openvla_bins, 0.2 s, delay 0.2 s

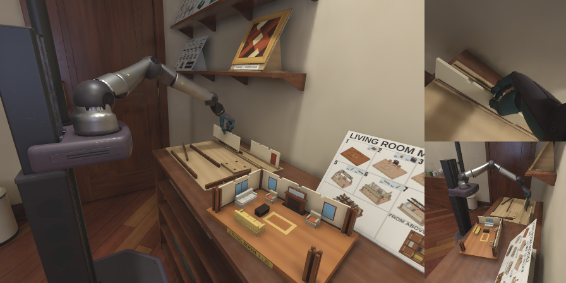R 84 -57 1262, -2 95 33, 88 -14 45, 1, tips 15 38 124, 24 54 125, 6 54 125, -10 40 61, -21 40 55. Base. Camera 460, 2 -95 -32

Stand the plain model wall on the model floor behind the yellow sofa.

129 130 103 128 126 127 0 128 128 128 128 128 128 128 128 128 128 129 127 128 129 127 128 128 128
